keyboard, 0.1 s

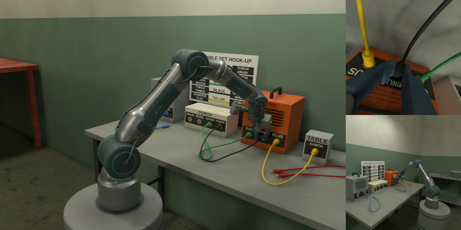R 431 488 1274, 27 87 43, -84 -1 54, 19. Base. Camera 1405, 1 29 96, 100 -2 0

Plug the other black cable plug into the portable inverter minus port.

> d2 w2 x19
